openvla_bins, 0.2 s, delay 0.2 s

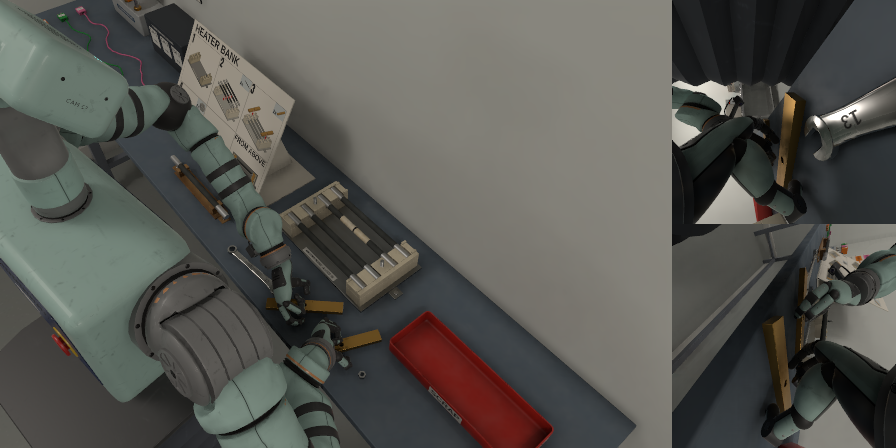R 16 241 1112, 62 34 70, -29 -73 61, 35, tips 11 7 91, 13 71 91, 5 37 60. L -60 175 1169, 64 54 54, 10 -77 63, 36, tips 11 -6 91, 12 -73 91, 5 -37 60. Base. Camera 1011, -1 -64 -77

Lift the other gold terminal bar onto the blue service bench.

128 116 113 128 128 128 89 128 129 128 128 128 128 128 128 128 128 115 114 128 128 128 93 128 125 128 128 128 128 128 128 128 128 128 128
